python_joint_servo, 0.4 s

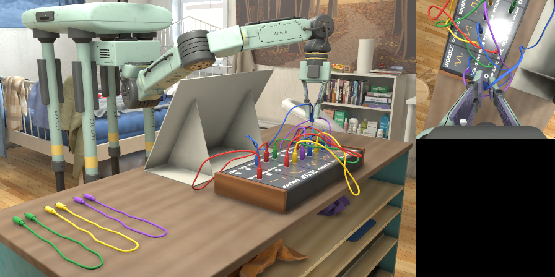R joints 17 115 -90 71 106 -102 125, 791 174 146, 6 -15 -99, -94 -33 -1, 10. Torso joints 599. Base. Camera 1338 -927 368, -64 73 -24, 76 65 0
arm.servo_j([0.305, 2.004, -1.575, 1.246, 1.851, -1.788, 2.177])
arm.gripper.move(0.010)
torso.move(0.599)
base.move(0.000, 0.000, 0.000)

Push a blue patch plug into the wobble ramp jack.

arm.servo_j([0.305, 1.992, -1.585, 1.264, 1.836, -1.780, 2.186])
arm.gripper.move(0.002)
